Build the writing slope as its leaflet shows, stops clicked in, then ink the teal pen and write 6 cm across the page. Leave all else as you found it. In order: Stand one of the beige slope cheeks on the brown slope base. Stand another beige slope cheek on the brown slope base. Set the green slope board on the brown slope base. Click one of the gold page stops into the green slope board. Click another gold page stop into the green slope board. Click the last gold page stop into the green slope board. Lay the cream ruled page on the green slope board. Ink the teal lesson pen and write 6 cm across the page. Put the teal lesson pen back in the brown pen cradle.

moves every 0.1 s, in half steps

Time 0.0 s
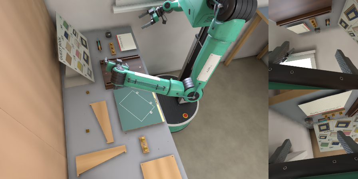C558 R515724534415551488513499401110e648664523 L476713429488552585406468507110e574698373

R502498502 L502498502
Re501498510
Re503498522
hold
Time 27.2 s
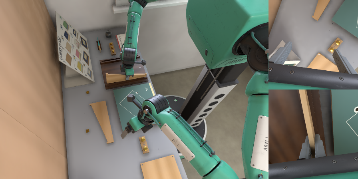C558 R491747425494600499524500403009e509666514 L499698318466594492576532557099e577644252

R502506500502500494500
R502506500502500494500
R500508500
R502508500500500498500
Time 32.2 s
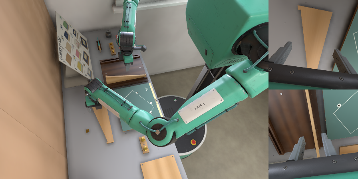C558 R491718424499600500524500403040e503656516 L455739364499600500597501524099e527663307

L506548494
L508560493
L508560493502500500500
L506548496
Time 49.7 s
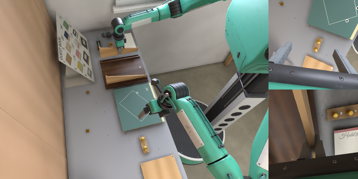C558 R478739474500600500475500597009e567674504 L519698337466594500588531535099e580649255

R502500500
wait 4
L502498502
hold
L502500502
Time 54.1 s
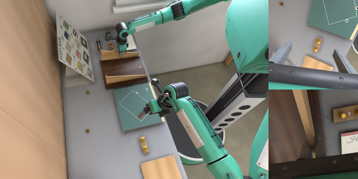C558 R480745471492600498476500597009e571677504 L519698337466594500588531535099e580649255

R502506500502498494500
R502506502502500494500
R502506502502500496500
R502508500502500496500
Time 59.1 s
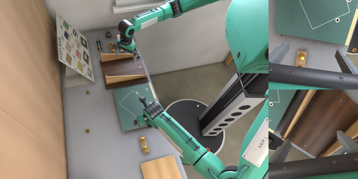C558 R490721442498599490412503547110e565673504 L519736343496599517597500525110e579662264

R519504457496464502500 L502500500
R519504457496464502500
R519504457496464502500
R517502457494462502500
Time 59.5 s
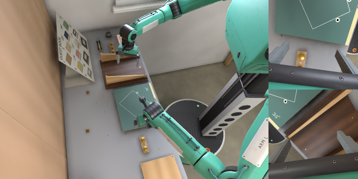C558 R493722433500599487402503521110e564673501 L519736342496599517597500525110e579662264

R519504457494462502500
R519504457496464502500
R519510457496464502500
R519516457496464502500
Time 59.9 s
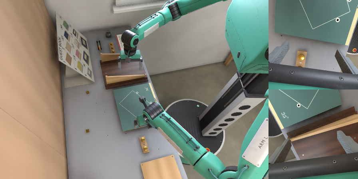C558 R497724423502599484400501493110e562673497 L519736342496599517597500525110e579662264

R516532465496470502500
R512550475498478500500
R509552485498486500500
R506540496
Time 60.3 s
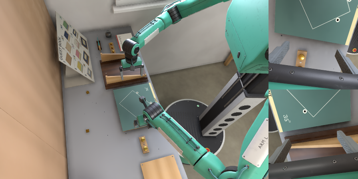C558 R499733417505599483403501475110e562676493 L519736342496599517597500525110e579662264

R502524502
hold
hold
R502514500 L502516500
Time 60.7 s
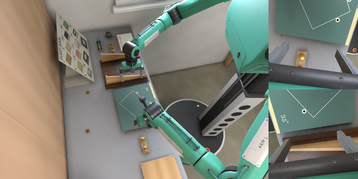C558 R499737417505598483403500475110e563676492 L519736342496599517597500525110e579662264

R502532500500502502500 L502534500
R502550500 L502554498
R500558502 L502566498
R502558502 L502564498
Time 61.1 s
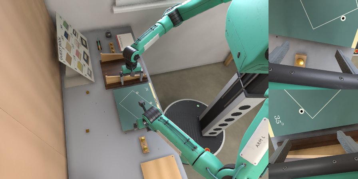C558 R499747417504599483403500476110e564679490 L519747342496599517597500525110e580666267

R502548502 L502550500
R502536500 L502538500
R502526502 L502530502
R502514502 L502516502
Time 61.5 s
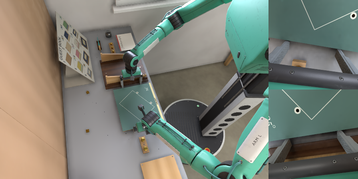C558 R499755416504599483403500476110e565681487 L519757342496599517597500525110e580669270

hold
R502500502 L502498500500502500500
hold
L502498502500500500500
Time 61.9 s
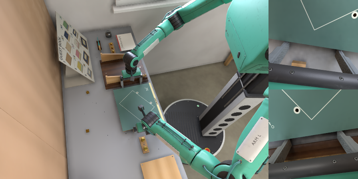C558 R499756416504599483403500476110e565681486 L519758342496599517597500524110e580670270

hold
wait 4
R500500498 L500498506
R502500494 L499498510
R503498488 L499498514
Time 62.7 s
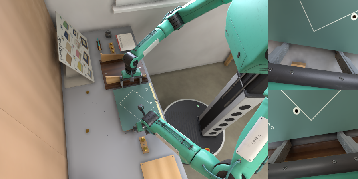C558 R499756416504599483403500476110e565681486 L519758343496599517597500524110e580670270

R505498488 L497496516
R507498484 L497496520
R507498482 L495496522
R509498479
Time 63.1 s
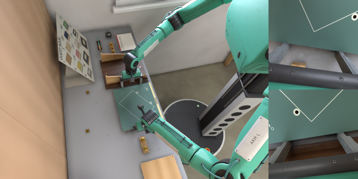C558 R499756416503599485403500476110e565681485 L518758343497599515597500524110e579670271

hold
hold
R509484479494500500500 L495482522
R507468480494500502500 L493468522506500504500
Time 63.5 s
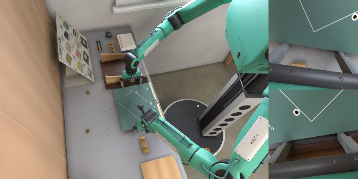C558 R499755416503599486403500476110e565681486 L518756343497599514597500524110e579670271

R501450478493500509500 L489450521505500512500
R496440476489500515500 L485438517503500518500
R494430474487500519500 L481428517501500522500
R490426477487500521500 L477424518502500524500
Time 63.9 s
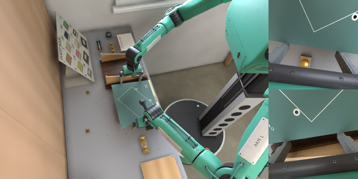C558 R497743415491598483404487477110e566680491 L515744342485598511597512523110e580666267

R487426487487500523500 L474426528502500526500
R482432501489498521500 L471434544502500524500
R484456529489498513500 L473452572503500516500
R485476553490498505500 L472470596
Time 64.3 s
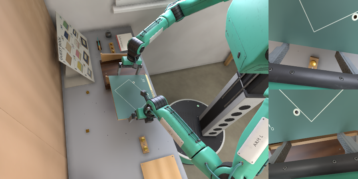C558 R492732422479596481406475478110e567677500 L510734349473596508594524522110e578666268

R486490567 L473484610
R484494569 L475490612508500503500
R486496569 L477492612
R488494569494498500500 L477492612
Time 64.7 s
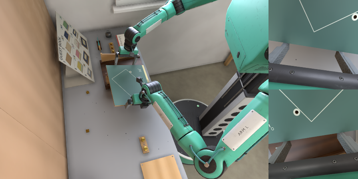C558 R487732442479596480406474478110e571672510 L505734368473596508594525522110e569672283

R488494567 L477490610
R486496567 L477490610
R486496567 L477490610e460510587
R486496569 L477490610
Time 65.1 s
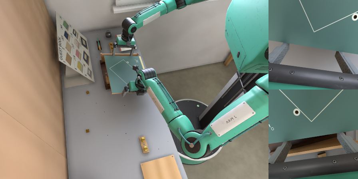C558 R483732461478596480406474478110e574667519 L500734387473596508594525522110e561676299

R486498567 L477492608
R486500563 L477494606
R486502555 L478494596
R489504543 L481496585
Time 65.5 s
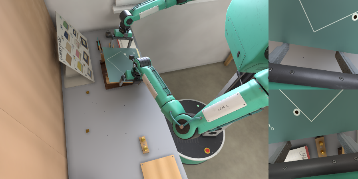C558 R478733478478596480406474478110e576664524 L496735405473596508594525522110e555677317

R494504526 L484496569
R497500512 L490492555
R502498496 L494490536
L498490524
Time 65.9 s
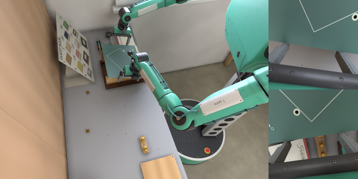C558 R477734485478596480406474478110e576662525 L494736412473596508594525522110e553676325

R506498476
hold
L499492516
R506506470492496503500 L501496512506498506500
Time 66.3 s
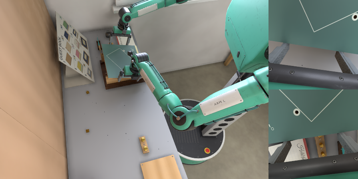C558 R476734485478595480406474478110e576662525 L494736412472596508594525522110e553676325

R504516464490494505500 L503502508505496508500
R502518466492494503500 L501506508
R504514470 L497506512
R506510474 L497504514
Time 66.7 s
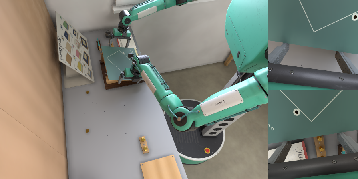C558 R476738483476595479407472477110e576664523 L494740410470595506593527523110e554677325

R510508475 L501500518
R513502477 L505496520
R515502477 L507494520508498501500
R510504475496496494500 L505494518508498499500
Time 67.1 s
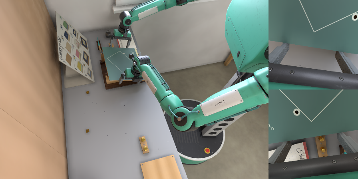C558 R477739484477595479407472477110e577665523 L495741410471595506593527523110e555678325

R506506476495496492500 L499498518510498495500
R504508476495496492500 L497500518510498495500
R504506474496496494500 L497500518510498497500
hold
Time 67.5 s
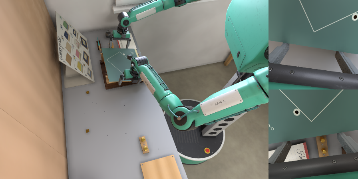C558 R476741483481596479406476477110e574665521 L495743410475597507595523523110e555678326

R506500476
hold
R506498476
R507498478 L499490514
R505498488 L500490506
R502498500 L504490494
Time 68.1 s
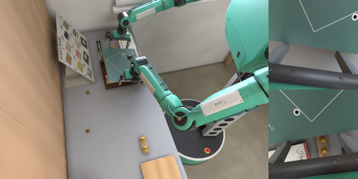C558 R476741483481596479406476477110e574665521 L495743410475596508595522523110e555678325

R499498510 L505492484
R497496516 L506498476
R499496512 L505498484
R502496504500500500500 L502498494500500500500
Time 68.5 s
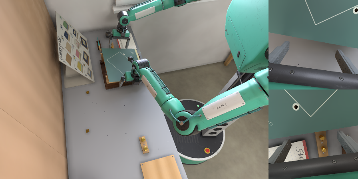C558 R475741486482595477406476476110e574665521 L496742407474596510594523525110e556679321

hold
hold
hold
R502498498
L502498496
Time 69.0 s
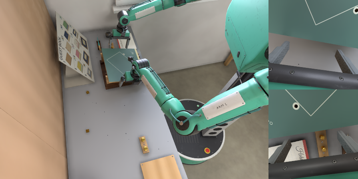C558 R475741486482596477406476476110e574665521 L496742407474596510594523524110e556679321

L502498494
L502498494
hold
hold
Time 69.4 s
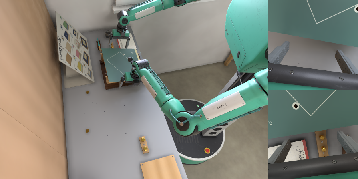C558 R475741486482596477406476476110e574665521 L496742406474596510594523525110e556679321

R502480502500500500460 L504486496
R500460504500500500460 L504470494
R499436508500500500460 L503454492
R497424508500502498460 L505442490
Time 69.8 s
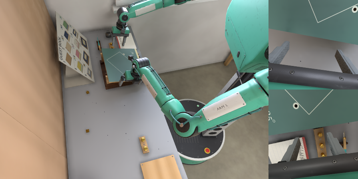C558 R475734487482596477406476476055e574662524 L496736406474596510594523524110e556678319

R491422511500512494471 L507430486502498500500e482478477
R488436507497522490500 L509420483504498498500
R486464501497528486500 L517416483510494495500
R486492497497532486500 L527422480516490495500
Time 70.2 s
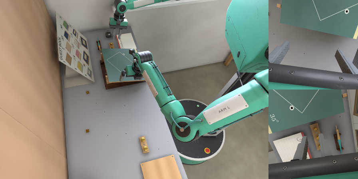C558 R473722489485596478402482490026e571658525 L498720403475596513594521528110e553674313

R484504495495534486500 L535430482520486493500
R486512497495532484500 L539438483523486490500
R486522495497532484500 L539444485523486490500
R488530495497532486500 L535448486522486493500
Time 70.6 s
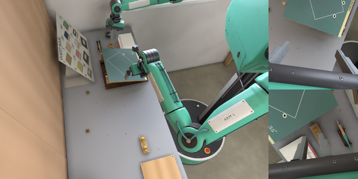C558 R469725489491597477401494515026e565659519 L506706400478594526591510540110e558675304

R490546495497526490500 L529456486520486493500
R494556496499518492500 L525462488516490495500
R498552496 L520472493512492495500
R502534498 L512482495508494497500
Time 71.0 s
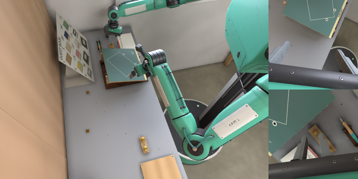C558 R467736488494597477404501528026e561662511 L511698398480591535588501548110e562676299

R504516500 L508492497
L506496498
hold
hold
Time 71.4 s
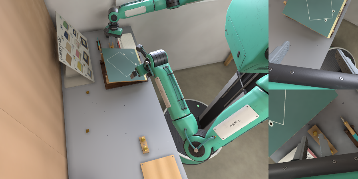C558 R467738488494597477404500528026e561663511 L511698397480591537587500549110e562677299

hold
hold
R502496496 L502498500
hold
R502496496
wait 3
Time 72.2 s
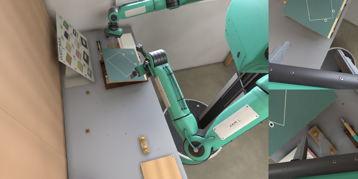C558 R467738488494597477404500528026e561663511 L511698397480591537587500549110e562677299

R502514498500502500500
R500532500
R500546500
R498550500500500502500
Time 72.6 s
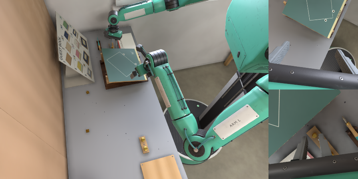C558 R466744488494597477404501529026e560665507 L511698397480591536587500549110e562677299

R500544498
R502530500
R504514500
R504502500
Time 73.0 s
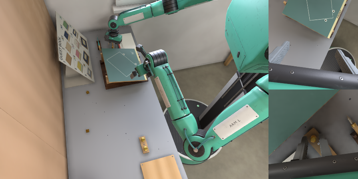C558 R466752488493597477404500529026e558666502 L511698397480591537587500549110e562677299

hold
hold
R502496498500500500474
hold
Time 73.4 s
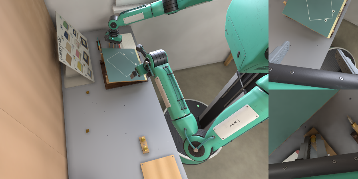C558 R466752488493597477404500529013e558666502 L511698397480591537587500549110e562677299

hold
hold
R502488500 L502498500
R502472500
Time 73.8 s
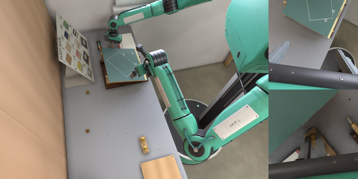C558 R466751488493597477404500529013e558666503 L511698398480591537587500549110e562677299

R502450498e504484526
R504430498
R508416493
R515406483498500502500
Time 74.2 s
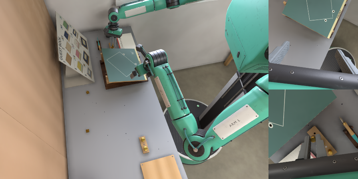C558 R467736487492597477404499529013e561663511 L511698398480591537587500549110e562677299

R530418462498500504500
R550444439496500506500
R563472420497498508500
R569490413497498508500
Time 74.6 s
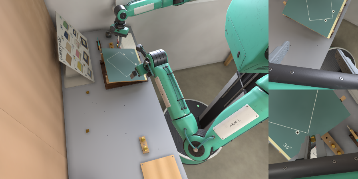C558 R477726474487596476404494529013e570663520 L511697398480591537587500549110e562677299

R571498413497500510500
R569500413497500510500
R569498413497498510500e528516506
R571498413497498508500e526518500
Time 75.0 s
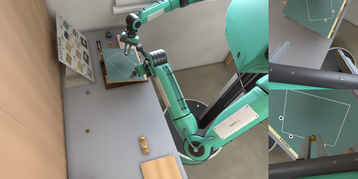C558 R492726456480594474405487528013e579667523 L511698398480591537587500549110e562677299

R569498415497500508500
R569498415497500510500
R559508422499498510500
R544526435499498508500
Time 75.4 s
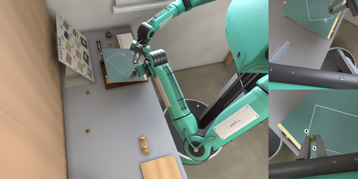C558 R505727439473592472406481528013e585673521 L511697397480591537587500549110e562677299

R523536458498500504500
R509536479
R498524496
R500512500
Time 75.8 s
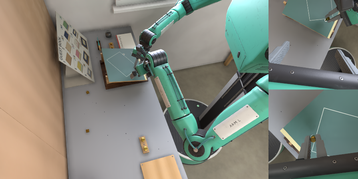C558 R506734435472592472406480529013e587677517 L511698397480591537587500549110e562677299

hold
hold
hold
R502500500
R502504500
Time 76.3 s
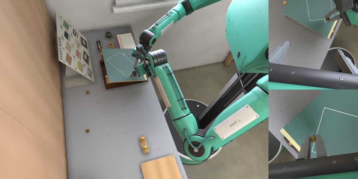C558 R506734435472592472406480529013e587677517 L511698397480591537587500549110e562677299

R504508502
R504508502
R502506502
R502504500
